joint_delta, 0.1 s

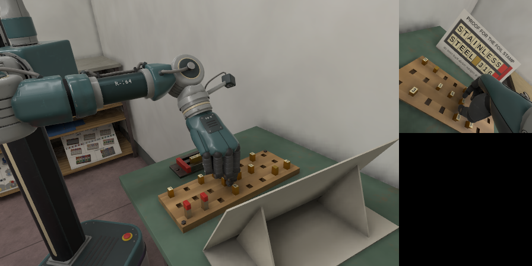R joints 94 41 -95 86 56 -88 92, 658 -225 34, 1 0 -100, 70 -72 0, 8, tips 15 30 124, 16 63 125, 7 43 74, -10 40 66, -22 39 59. Torso joints 547. Camera 738 -672 353, -24 87 -43, 97 23 -9

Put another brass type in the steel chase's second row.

R500500500501500500501499t500502500i500498500m500500500r500500500l500500500
